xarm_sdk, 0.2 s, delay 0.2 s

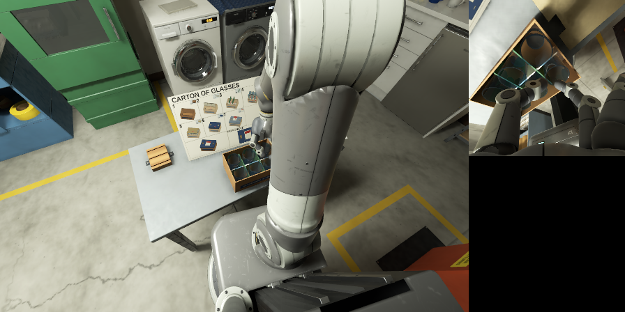R 380 -83 133, -26 0 -97, -58 -80 15, 13, tips 0 -11 175, 30 127 155, 0 25 178, -30 127 155. Base. Camera 8 140 772, 52 -13 -84, -24 -97 0
arm.set_servo_cartesian([380.3, -82.6, 132.7, 170.9, 11.8, -38.2])
arm.set_gripper_position(72)
arm.move_thumb(0.0, -10.8, 175.1)
arm.move_index(30.3, 126.9, 154.9)
arm.move_middle(0.0, 25.4, 178.2)
arm.move_ring(-30.3, 126.6, 155.1)
base.move(0.0, 0.0, 0.0)

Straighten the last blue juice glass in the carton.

arm.set_servo_cartesian([383.4, -82.5, 165.1, 171.5, 11.2, -23.5])
arm.set_gripper_position(76)
arm.move_thumb(0.0, -10.5, 175.0)
arm.move_index(30.3, 127.9, 153.9)
arm.move_middle(0.0, 25.7, 178.3)
arm.move_ring(-30.3, 127.1, 155.2)
